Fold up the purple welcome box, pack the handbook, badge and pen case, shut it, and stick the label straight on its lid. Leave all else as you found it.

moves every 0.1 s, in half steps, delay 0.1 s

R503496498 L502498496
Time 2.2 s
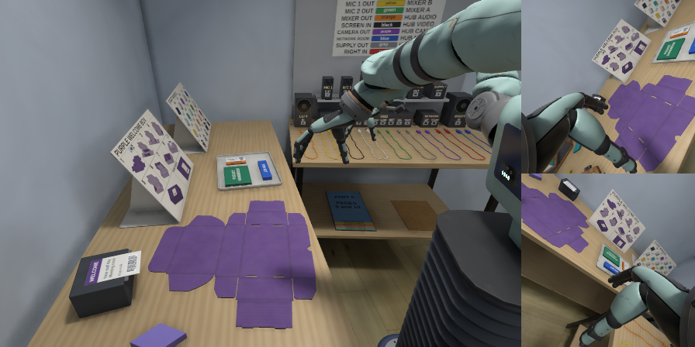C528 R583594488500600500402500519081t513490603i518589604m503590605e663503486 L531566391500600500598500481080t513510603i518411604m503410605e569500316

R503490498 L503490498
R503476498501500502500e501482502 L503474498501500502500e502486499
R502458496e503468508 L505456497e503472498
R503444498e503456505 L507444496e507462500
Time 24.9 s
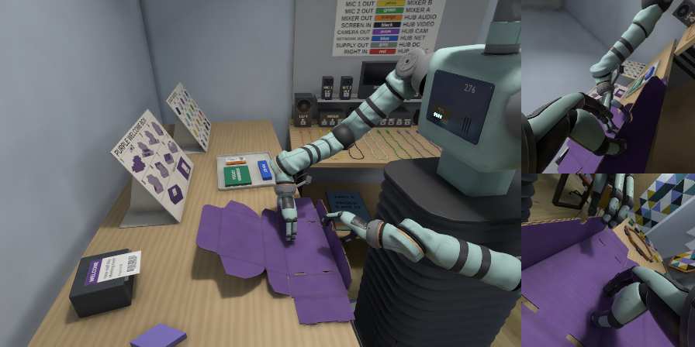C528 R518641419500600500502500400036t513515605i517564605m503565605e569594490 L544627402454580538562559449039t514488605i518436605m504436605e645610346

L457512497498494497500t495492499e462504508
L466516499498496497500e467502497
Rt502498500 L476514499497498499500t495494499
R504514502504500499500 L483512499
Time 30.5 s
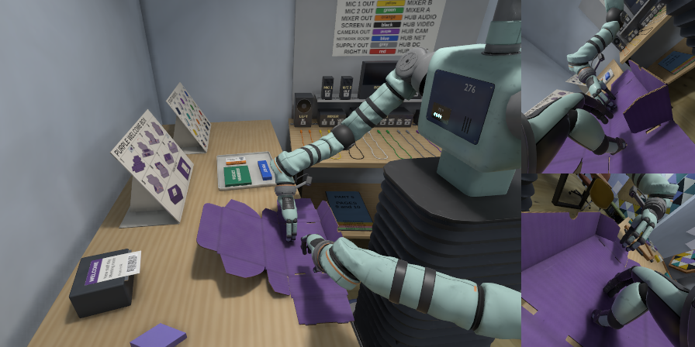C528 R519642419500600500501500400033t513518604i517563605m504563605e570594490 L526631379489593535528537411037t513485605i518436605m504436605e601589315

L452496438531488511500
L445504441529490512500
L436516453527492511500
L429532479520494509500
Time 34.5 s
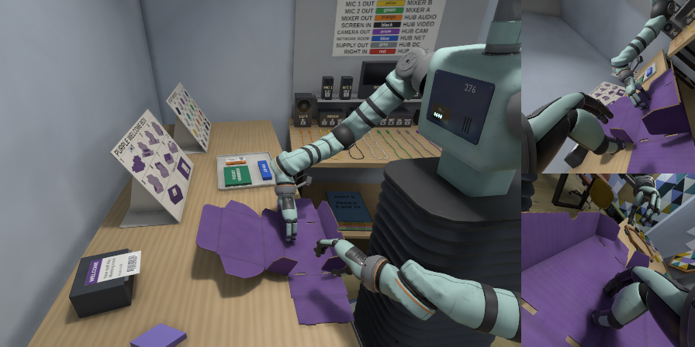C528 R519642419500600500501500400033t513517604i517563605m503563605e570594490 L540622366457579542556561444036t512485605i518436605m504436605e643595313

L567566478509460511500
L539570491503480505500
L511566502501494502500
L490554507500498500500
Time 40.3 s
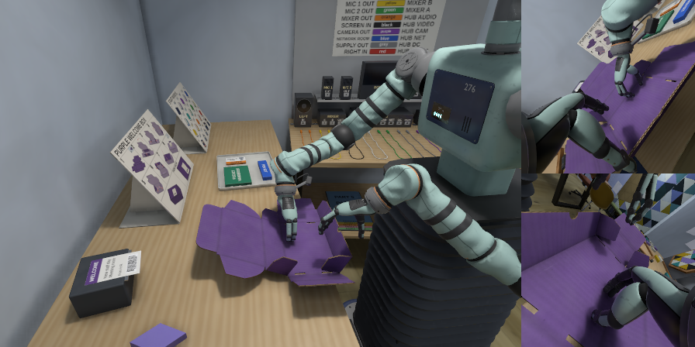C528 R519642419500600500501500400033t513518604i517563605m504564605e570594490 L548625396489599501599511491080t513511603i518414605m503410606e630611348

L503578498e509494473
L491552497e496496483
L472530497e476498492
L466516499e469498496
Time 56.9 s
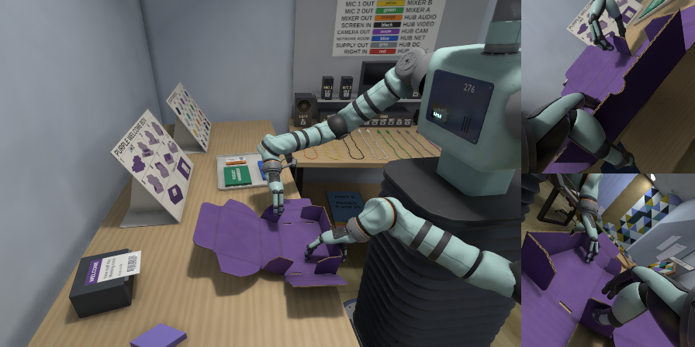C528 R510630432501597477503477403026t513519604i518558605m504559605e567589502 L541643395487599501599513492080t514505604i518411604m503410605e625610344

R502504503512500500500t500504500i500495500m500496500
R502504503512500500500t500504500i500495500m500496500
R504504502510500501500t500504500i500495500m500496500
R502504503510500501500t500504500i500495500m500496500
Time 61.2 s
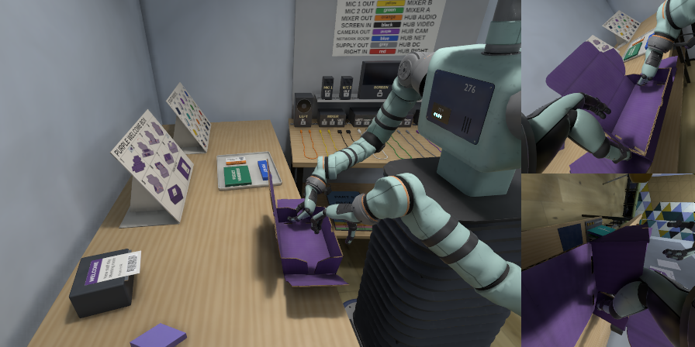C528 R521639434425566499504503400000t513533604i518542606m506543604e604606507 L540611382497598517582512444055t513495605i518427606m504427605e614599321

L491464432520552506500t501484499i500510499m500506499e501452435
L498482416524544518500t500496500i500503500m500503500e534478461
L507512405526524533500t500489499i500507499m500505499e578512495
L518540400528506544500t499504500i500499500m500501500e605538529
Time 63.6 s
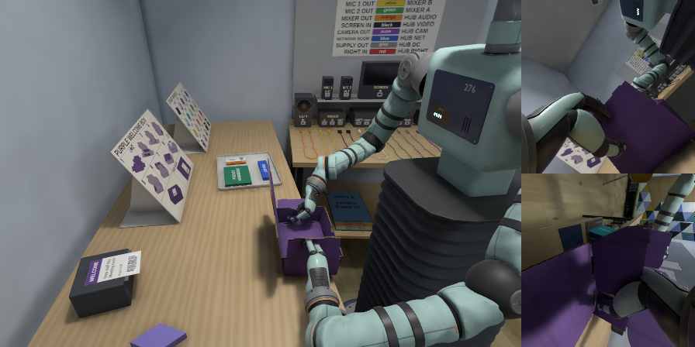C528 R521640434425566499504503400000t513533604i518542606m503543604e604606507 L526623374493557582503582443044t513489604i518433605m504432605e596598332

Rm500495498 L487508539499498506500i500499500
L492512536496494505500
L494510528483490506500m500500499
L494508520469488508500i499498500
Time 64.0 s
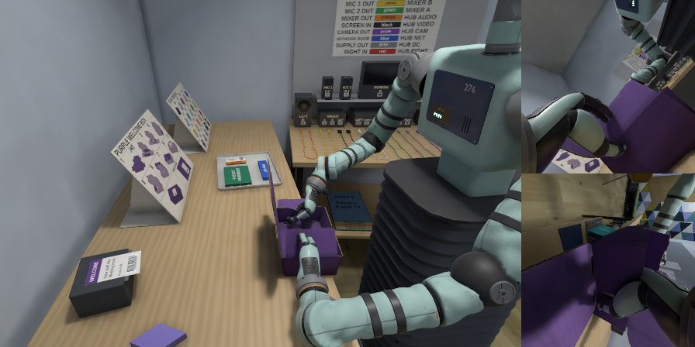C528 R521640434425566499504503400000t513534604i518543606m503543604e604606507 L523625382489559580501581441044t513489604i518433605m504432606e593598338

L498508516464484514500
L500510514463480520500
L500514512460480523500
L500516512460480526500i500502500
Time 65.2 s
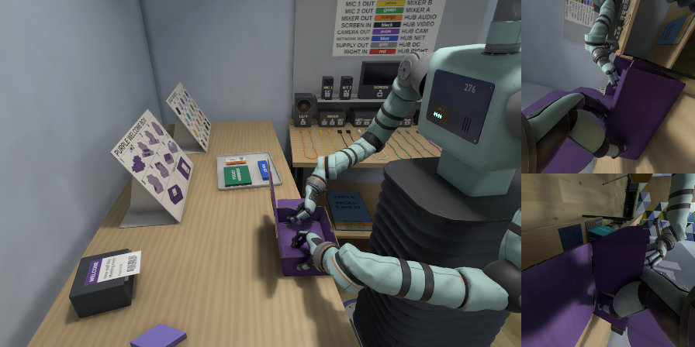C528 R521640434425566499504503400000t513534604i518543606m503543604e604606507 L521632386450581531502536407044t513489604i518432606m504432605e612607341

hold
hold
L502512503482496512500t500496500m500503500e516508518
L502522506463492524500t500495500i500501499m500504500
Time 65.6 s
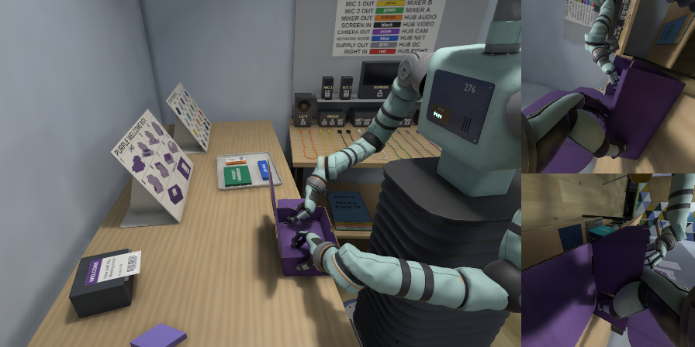C528 R521640434425566499504503400000t513534604i518543606m503543604e604606507 L521632386449581529502535406044t513489604i518433606m504432605e612607341

L501520504460494526500m500504500e526508507
L501518502462496522500t500501500m500504500e519504497
L501516497470498517500m500504500
L499512496478498514500i500501500m500504500
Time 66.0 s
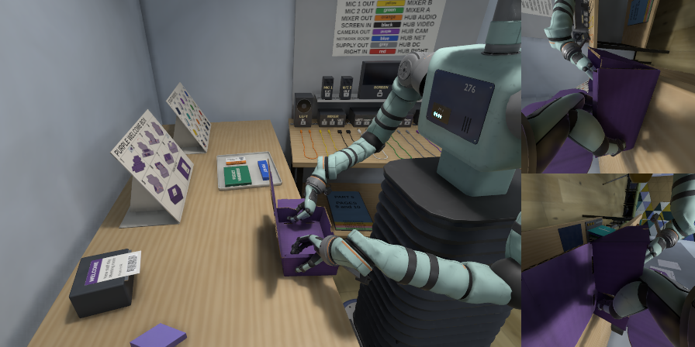C528 R521640434425566499504503400000t513534604i518543606m503543604e604606507 L520636386434575504502508400039t513486604i518432605m504437605e617609344

L500508493t500499500m500499500
L502504492496500501500t501486498i500509500m500503499
L499500491t502473494i500518498m500508498
L499498491t503466489i500524495m500512497
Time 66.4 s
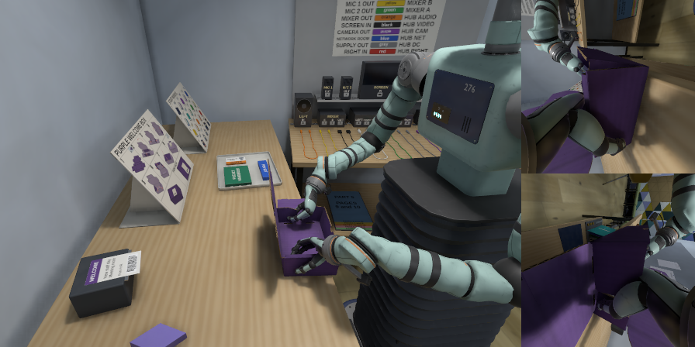C528 R521640434425566499504503400000t513534604i518543606m503543604e604606507 L520637385430571499502500400034t513482604i517433605m503438605e619610345

L501498490t503473490i499523495
L501496490t502475490i499523494m501512497
L501492490t502475490i499524493m501513496
L501492490t502474489i499524493m501514496
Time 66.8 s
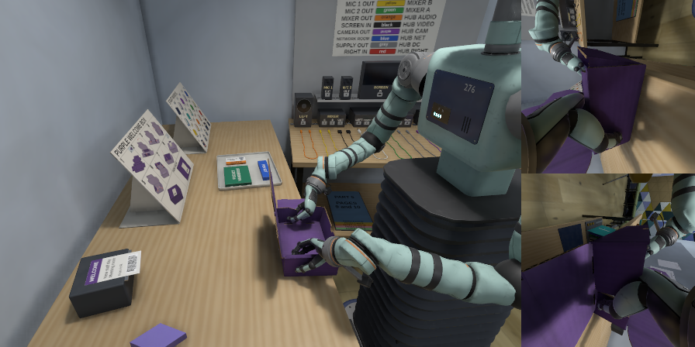C528 R521640434425566499504503400000t513534604i518543606m503544604e604606507 L520637383430572499502500400024t514475603i518437605m504440605e619609343

L501492490500500500500
L500492493503500501500m500513495
L499492496504500499500
L501492497504500499500
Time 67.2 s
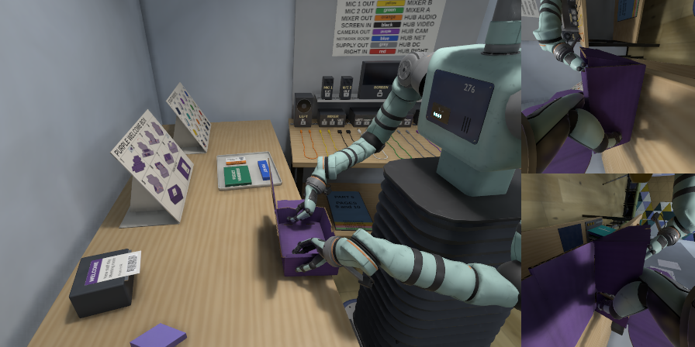C528 R521640434425566499504503400000t513533604i518543606m503544604e604606507 L520635382430572500502502400023t513475603i517438605m503441605e619609343

L501492497504500499500
L499492496504500499500
hold
hold
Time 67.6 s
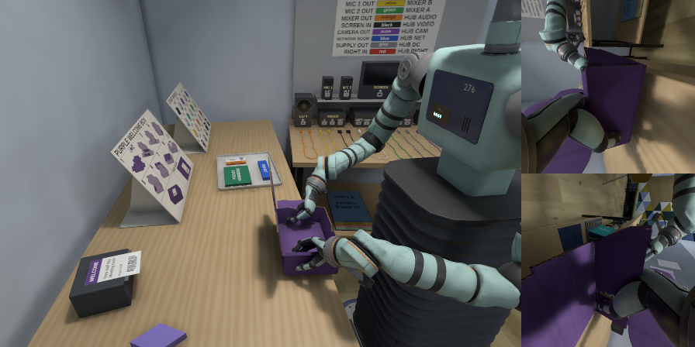C528 R521640434425566499504503400000t513533604i518543606m503544604e604606507 L520634382430572502502505400022t513475603i517438605m503441605e619609342

hold
L501496497
L501494497
L501494497503498501500
L501494497504498499500
hold
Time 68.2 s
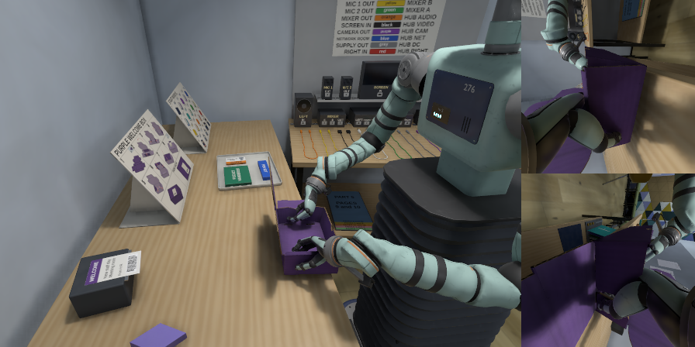C528 R521640434425566499504503400000t513533604i518543606m503544604e604606507 L520634382430571503502506400022t513474603i517438605m503441605e619609342

hold
hold
L501494497
hold
L502494496503500501500
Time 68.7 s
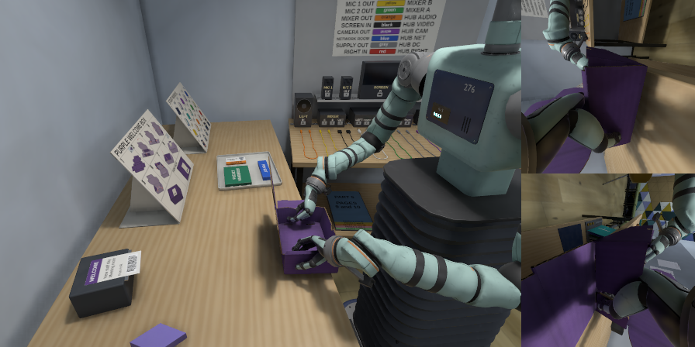C528 R521640434425566499504503400000t513533604i518543606m503543604e604606507 L520633382430572503502507400022t512474603i517439605m503441605e619609342

Ri496474485m500496499 L502494496506500501500
L499494496
hold
hold
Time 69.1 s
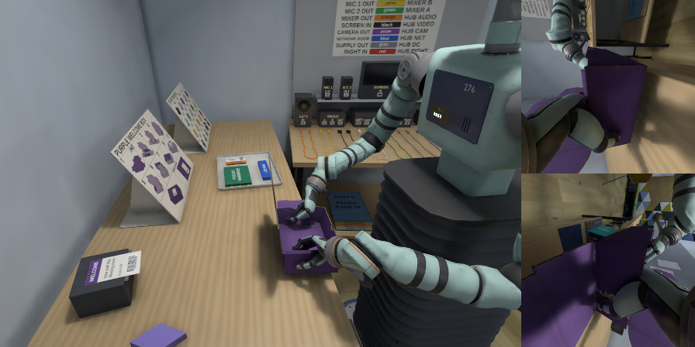C528 R521640434425566499504503400000t513533604i518543606m503543604e604606507 L520633382430571505502509400022t512474603i517439605m503441605e620609341

hold
L501494497
hold
L501492497502500499500
L501492497504500499500
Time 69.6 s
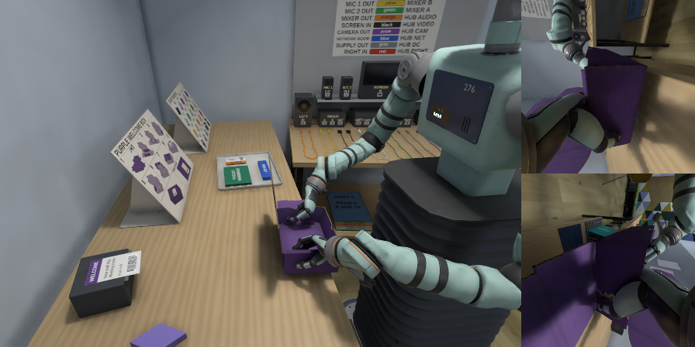C528 R521640434425566499504503400000t513533604i518543606m503543604e604606507 L520633382430571505502509400021t512474603i517439605m503441605e619609341

hold
hold
L501502497497500499500t503476490m501514494
L501510497493500500500
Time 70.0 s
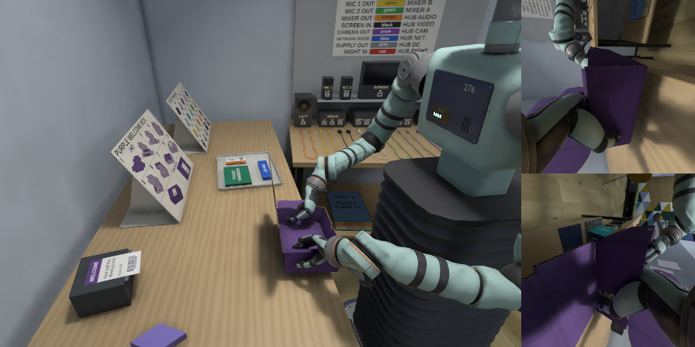C528 R521640434425566499504503400000t513533604i518543606m503543604e604606507 L520632382430571505502510401021t512474603i517439605m503441605e619609341

L502514499491500501500
L502514499493500500500
L500512500492500498500m500512495
L501508502492500498500e498502511
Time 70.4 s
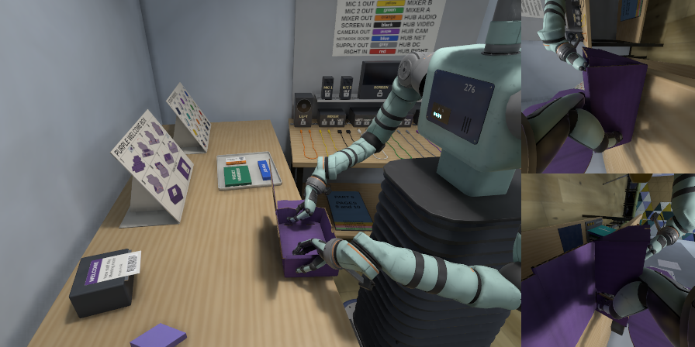C528 R521640434425566499504503400000t513533604i518542606m503544605e604606507 L520636382430571501502504400021t514475603i516440605m503443604e619609342

Lt501473488i501519494m500510496
hold
L500500500
hold
Rt505524488i497480489m501496498 Lt500479492i500514496m501507498
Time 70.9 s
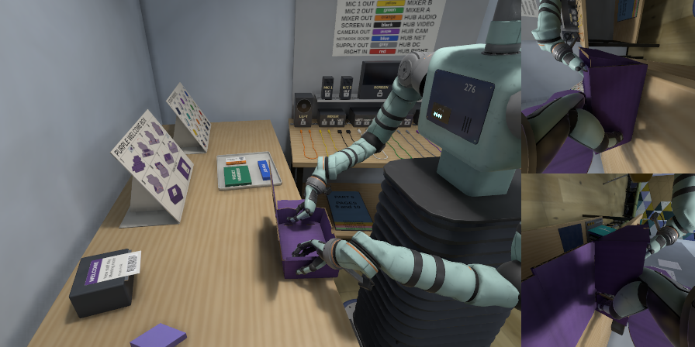C528 R521640434425566500503503400000t512533604i518542606m503544605e604606507 L520637382430572500502502400021t514476604i517440605m503444604e619609343

Rt502509497i499493497m500499499 L499500503t500493498i500505499m500502499
Rt500499500i500501500m500501500 L501498504t500501500i500499500m500499500
R497506502501498504500t500499500 L500498507t500501500i500499500
R494506502500498507500t500499499i500502500m500502500 L500498507t500501500i500498500m500497500
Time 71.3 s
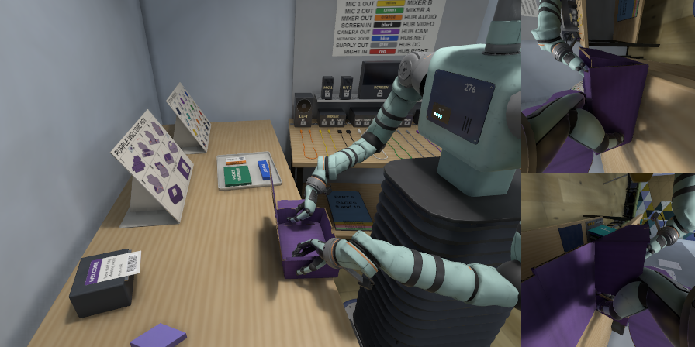C528 R521640434425566500503503400000t512531604i518543606m503545604e604606507 L520637382430572500502502400025t515479604i517439605m503443604e619609343

R494506502501500509500t501499499i500502500m500503500 L502498506t500500499i500498500m500497500
R496504501499500510500t501496499i500508500m500506500 L501498504t500500499i500497500m500497500
R494504499499500510500t501494501i500510500m500506501
R497504499499500510500t500494501i499507500 Li500498500
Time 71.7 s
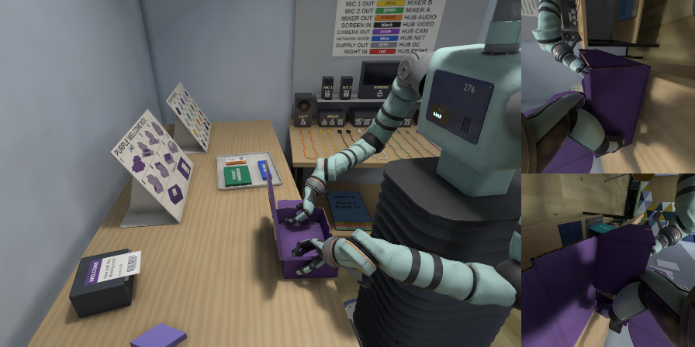C528 R519640433422563500503504400010t513527604i518549606m503550605e604606506 L520637383430572499502501400032t514483604i517435605m503440604e619609344

R500504500t500495501
R501504502 Lt500497500
R501504502502500506500 Li501501500
Lt499498500m501499501
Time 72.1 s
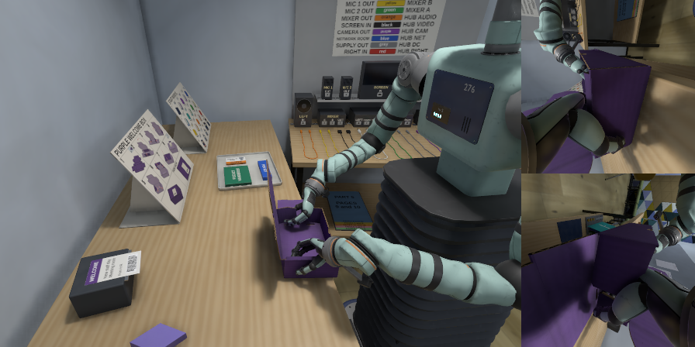C528 R518640433421561500503503400017t513522605i517553606m503552605e604606506 L520637383430572499502501400033t514483604i517434605m503440604e619609344

Rt500501500 Lt499494500i501505500m501500501
Rt500502500 Lt499491499i500507500m501501501
R503502501499500506500t500501500i500495500m500495500 Lt500492499i500506500
R504498499498498508500t500501500i500494500 Lt500494499m500502500
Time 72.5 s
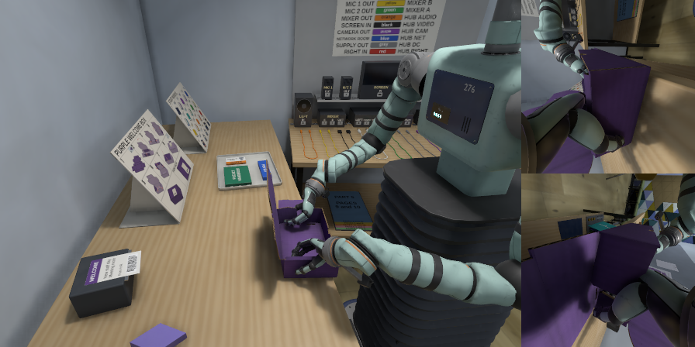C528 R518640433420561500503504400017t513523605i517553606m503552605e604606506 L520637383430572499502501400030t513481604i518436605m504440605e619609344

R504498499499498510500i500494500m500494500 Lt501496500i500503500m500501500
Ri500493500m500494500 Lt501498500
R503500501i500494500m500494500 Lt501498500i500502500
Rt501508498i500495498m501499499 Lt501499500
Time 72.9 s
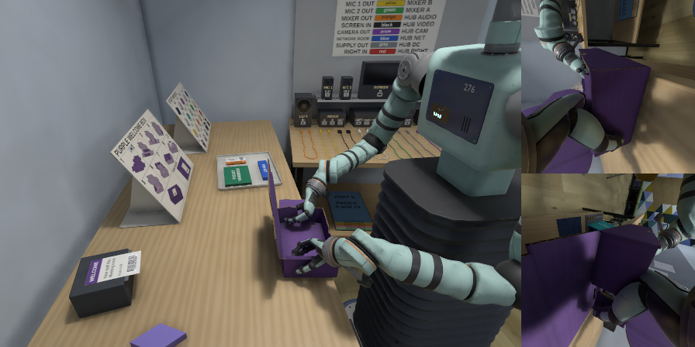C528 R519639433418558499504503400010t513523605i518546606m503545606e605606506 L520637383430572499502501400029t513480604i518436605m504441605e619609344

Rt502520494i499490494m501497497 Li500501500
Rt503530487i499485490m501494494 Lt500499500
R503502501t503529486i499484490m500492495
R503504501500500500500t503527486i499481489m500492496 Lt500499500
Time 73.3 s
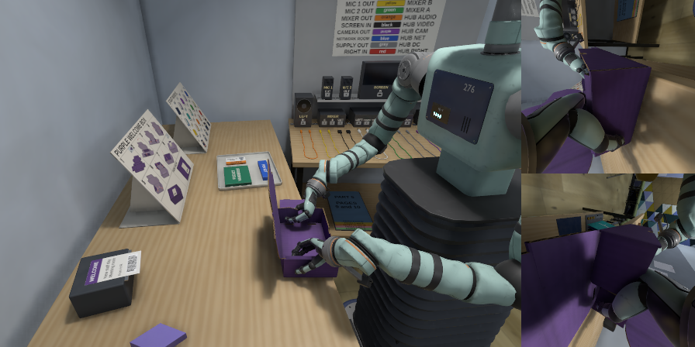C528 R519639433418558499504503400000t513532603i517541604m504542603e605606506 L520637383430572499502501400030t513481605i518436606m504441605e619609344

R503506501501500497500
R503506501501500497500 Lt500500499i500501500m500499501
R504506502501500497500
hold
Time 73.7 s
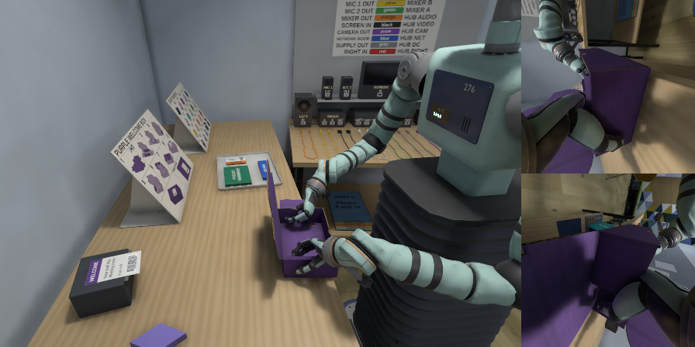C528 R519640433420560499504503400000t513532603i517541604m502541603e605606506 L520637383430572499502501400031t513481604i518436606m504440605e619609344

Lm500500499
Lt499500500
hold
L503496501503500498500
L501492502515502490500t500502501i500500499m500498501
R503506501502500499500 L499488503525506484500t500504501i500499500m500495501
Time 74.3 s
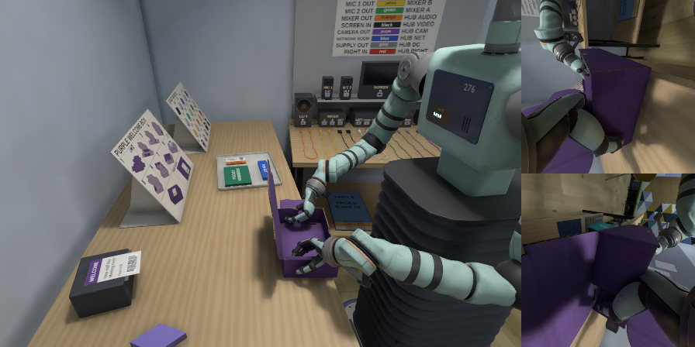C528 R519640433420560499504503400000t512531603i517541604m502541603e604606506 L520637383431572500502502400031t513482604i518435606m504440605e619609343

R503506501501500497500 L501488504527506483500t500505500m500494500
R504508502499500496500 L499490503520504487500t500504500i500499500
R504508502499500496500 L499492503510502493500
R504508502501500494500 Lm500499500
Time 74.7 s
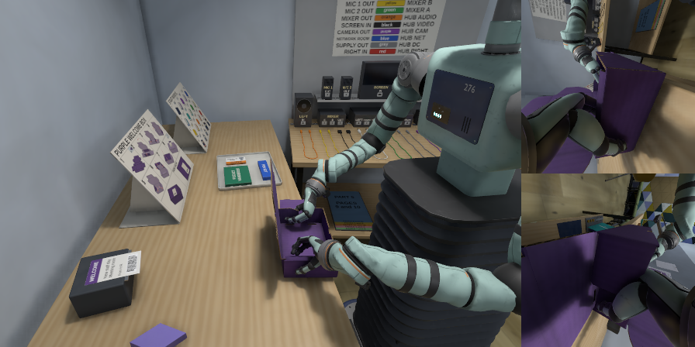C528 R519640433422562499504503400000t512531603i517541604m502541603e604606506 L520635384440578516500520402041t513488605i518434606m504435605e615607340

R504508502501500494500
R504508502499500496500
R504508502501500497500 Lt499498499
Lt499499499
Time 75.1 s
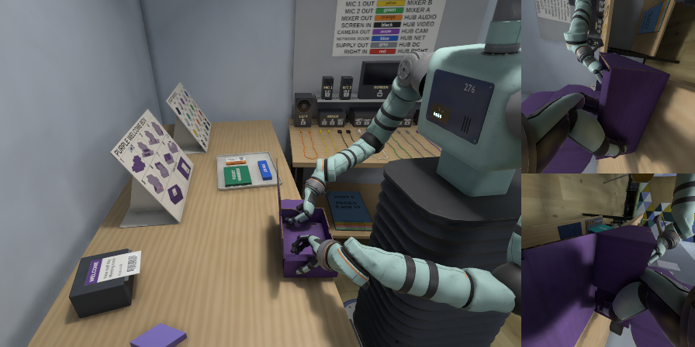C528 R520641433424565499504503400000t512531603i517541604m502541603e603606506 L520635385441579517500521402044t513490605i518433605m504434605e614607340

Lt500495500i500503500m500501500
Lt501491500i500506500m500503500
L503498501t501483498i500511499m500505499
Lt502472493i500517496m500508498
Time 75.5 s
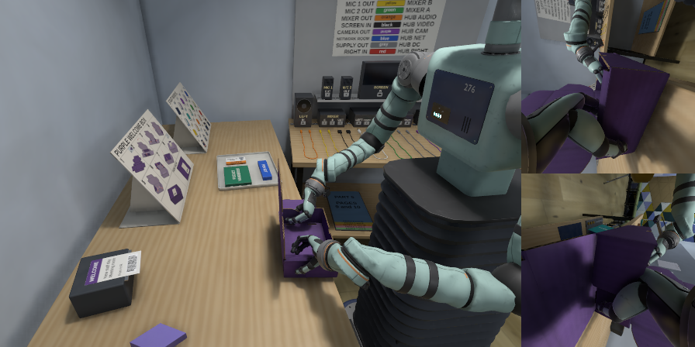C528 R520641433424565499504503400000t512531603i517541604m502541603e603606506 L520635385441579517500521402041t513489605i518434605m504435605e614607340

L503502501495500503500t503467489i499520494m500509497
L502508503482498512500
Ri499480488 L502512506472498519500t504473489i499516495m500510498
L501510504473500517500t504479491m500509499e517510522
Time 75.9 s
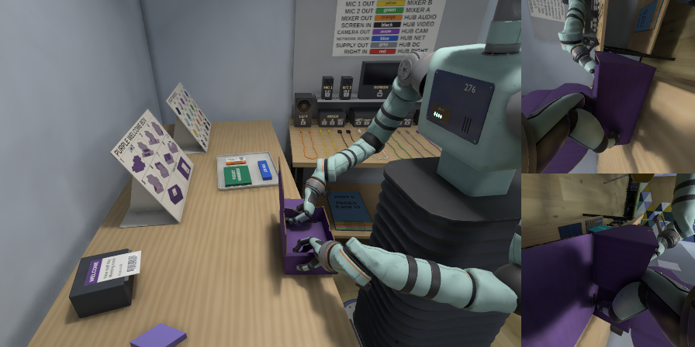C528 R520641433424565499504503400000t513532603i517542604m503540603e603606506 L521636383436576509500511401008t513469601i517452601m504445602e617608341

L501506504482500512500t503480491i500511496m500508499e512508518
L498504501t504479491i500513495m500506499
L499504498497500502500t504477490i500515495m500506499
L497502495i501515494m500506498
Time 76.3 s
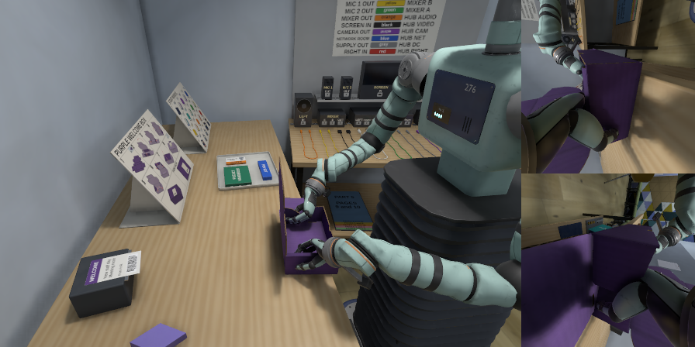C528 R520641433424564499504503400000t513532603i517542604m502540603e603606506 L521637383431572501499500400004t512468601i515452602m503451602e619609343

L497500492t504476489i502517493m501508497
L497498492i502518492m501509496
Rt502525487i499478487 L498500489
L498498487
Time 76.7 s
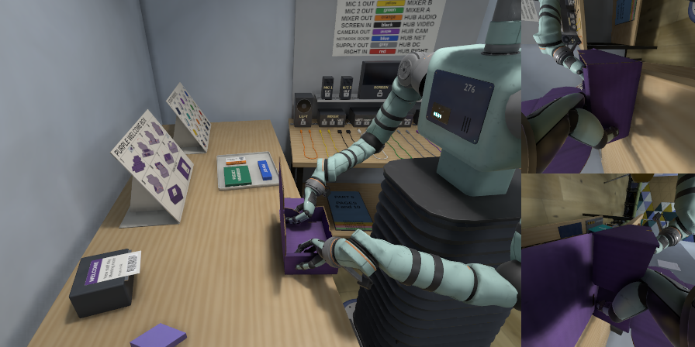C528 R520641433424565499504503400000t513532603i517542604m502540603e603606506 L521637383430572501499500400003t513467602i518451604m504450603e618609342

L501494487
L502492492503498501500m500510495
L499492496504498499500
L501492497504500499500
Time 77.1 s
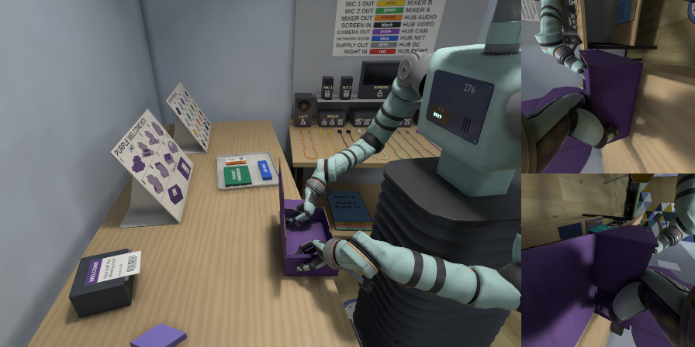C528 R520641433424565499504503400000t513532603i517541604m502541603e603606506 L521636381430572501500501400003t513467602i517451604m504450604e619609341

L501492497506500501500
L501492497m500511494
L501492497503500501500
L501494497503500501500
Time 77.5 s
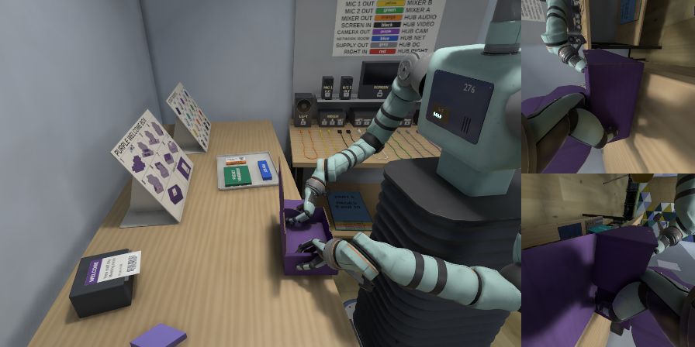C528 R520641433424565499504503400000t513532603i517541604m502540603e603606506 L521635381430572503500504400003t513467602i517451604m504450604e619609340

hold
Lt503478489i499518492m500512493
hold
L501502497498500501500t503482492i499514495m500511494
L501514497495500503500t502486495i499510496m501510495
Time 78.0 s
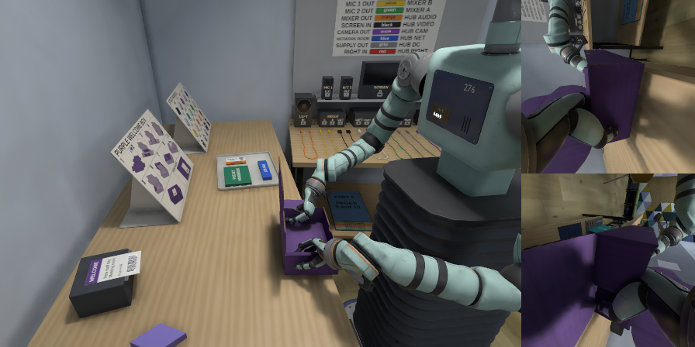C528 R520641433424565499504503400000t513531603i517541604m502540603e603606506 L521634381430572504499505400003t513467602i518452604m503450604e619608340

L501522497493498504500t502489496i499508497m501509495
L502522499494498502500t502491497m501507496
L502524499493500500500t502492497i499507497
L500524500492500498500t504492498i500506498m501505498
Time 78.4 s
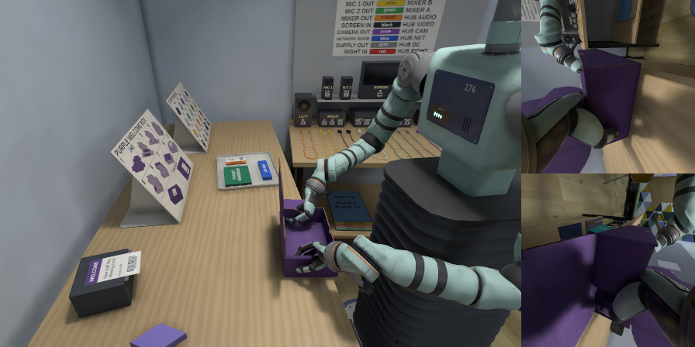C528 R520641433424565499504503400000t512531603i517541604m502541603e603606506 L521638381429570501500501400004t511469603i518452604m503452602e620609341

L500522500490500499500t504492497i500505498
L499522498490500499500t503490496m500500501
L499520498491500501500
Lt503488496i500505498m500501501
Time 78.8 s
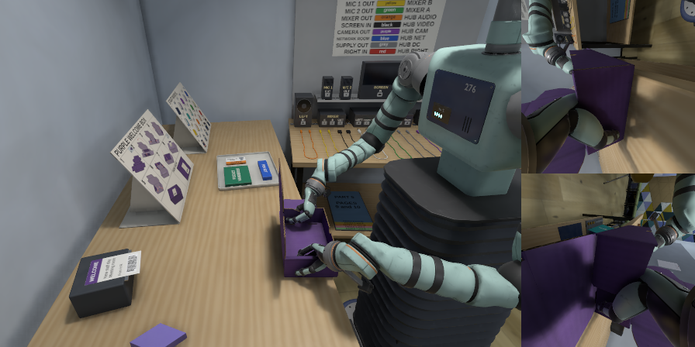C528 R520641433424565499504503400000t512531603i517541604m502541603e603606506 L521640381430571497500495400005t511470603i518453604m504453602e619609342

Lt503489497
hold
hold
Rt502516494i499487493m501495498 L499514498498496504500t504486495i499507498m500503499e511506517
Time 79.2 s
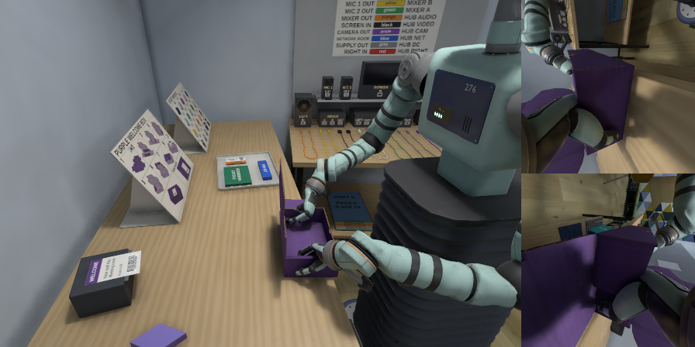C528 R520641433424565499504503400000t512531603i517541604m502541603e603606506 L521640381430571495500493400005t510470603i518453604m504452604e619609343

R500502500t500503499i500498499m500499500 L500514500495492503500t505476489i499514494m500506497
R500498500t500499500i500501500m500501500 Lt506471485i499518492m500508496
R500488500501502497500t500499500i500502500m500502500 L500512500498498504500t507470484i499518491m500509496
R504448499497510485500t500499500i500502500m500502500
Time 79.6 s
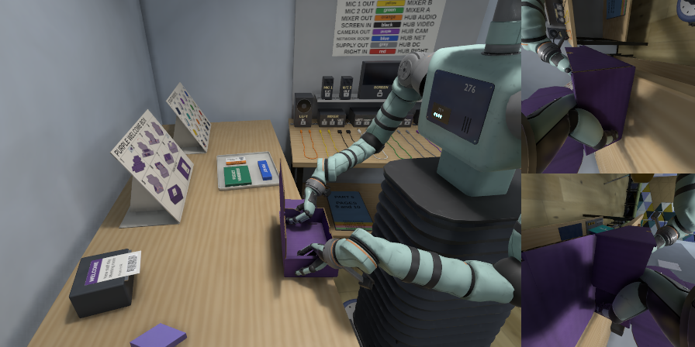C528 R520640433424565500504504400000t512529603i517542604m502542603e603606506 L521640381430571491504492400004t509469603i517453604m503453603e620610345

R510408501491520472500t500499500i500503500m500503500e496506476
R520410509483524466500t500493500i500510501m499511501e506508480
R527432516471524466500t500487501i500516501m500516501
R530456524463524472500t500486501i500518501
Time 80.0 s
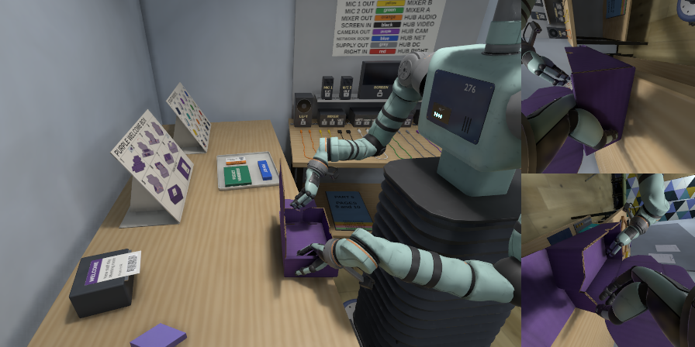C528 R524625434439579502490494401010t512525604i517548605m502548604e603607503 L521640381430571491504491400003t509469603i516454604m502453603e620610346

R532472527458524475500t500491501m501512501
R534480526456524476500m502507501
R535484528456524476500t501499500e566500510
R536488529456524476500m501502500e572498508
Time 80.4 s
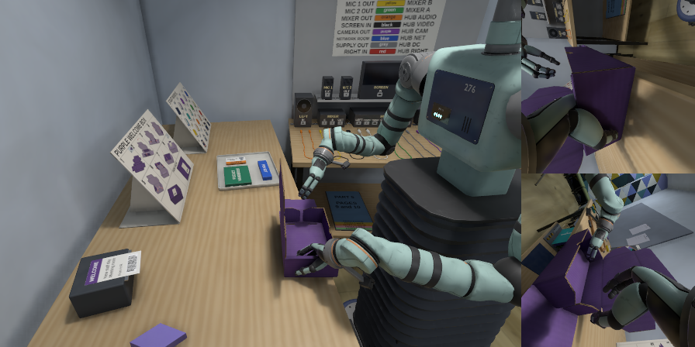C528 R533619440456588481466465413037t512514605i517563605m503563605e617608506 L521640381430571491504491400003t509469603i516454604m502453603e620610346

R536492529456524481500e579496504
R538514537457528490500e604492494
R541540545461534499500e622482490
R543558548465540509500e615468501
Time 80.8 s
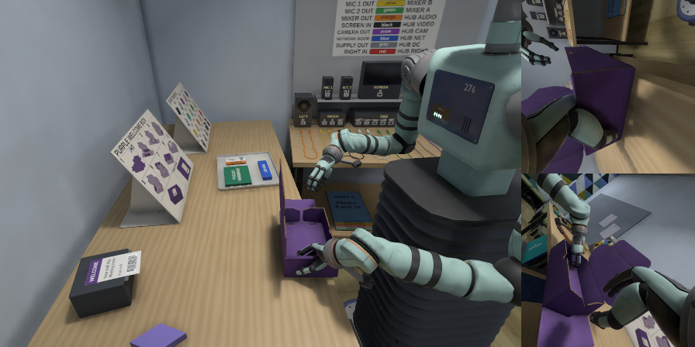C528 R541620446459584464448446434037t513514604i517564605m503564605e632606507 L521640381430571491504491400003t509469603i516454604m502453603e620610346

R542568546470540512500e578456540
R529576534486528507500e535472535
R513580516e518502476
R497564499500502500500e509520441
